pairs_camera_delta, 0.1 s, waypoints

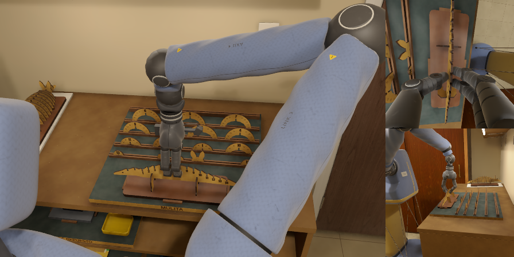R -54 120 1096, 2 83 56, -15 56 -82, 4, tips 0 -14 176, 15 12 178, -15 12 178. Base. Camera 905, -4 -76 -65

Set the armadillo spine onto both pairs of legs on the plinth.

position x=-1 y=-18 z=-15 rotation rx=+0.2 ry=+0.1 rz=-0.2 grip=+1 thumb thumb_x=+0 thumb_y=-1 thumb_z=+0 index index_x=+0 index_y=+2 index_z=+0 middle middle_x=+0 middle_y=+1 middle_z=+0 | base forward=+0 left=+0 turn_left=+0.0
